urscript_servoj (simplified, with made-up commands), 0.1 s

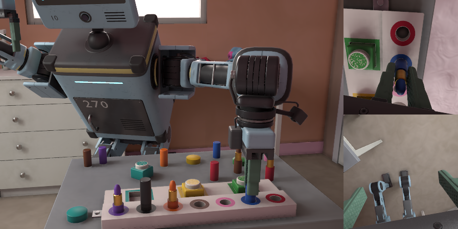R joints 163 35 -78 96 -57 115 -108, 455 -166 302, 0 0 -100, 0 -100 0, 110. L joints 134 54 -84 60 -93 99 -73, 631 501 58, 0 0 -100, 98 19 0, 18. Torso joints 188. Base. Camera 1234 485 346, -94 -22 -25, -22 98 -1
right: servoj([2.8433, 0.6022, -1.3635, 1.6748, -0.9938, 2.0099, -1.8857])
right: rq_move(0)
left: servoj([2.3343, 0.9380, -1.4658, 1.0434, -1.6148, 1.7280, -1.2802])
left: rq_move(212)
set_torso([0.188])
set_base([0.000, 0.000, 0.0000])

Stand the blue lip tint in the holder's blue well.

left: servoj([2.3135, 0.9421, -1.4662, 1.0504, -1.6160, 1.7080, -1.2781])
left: rq_move(255)
set_base([0.000, 0.000, 0.0002])
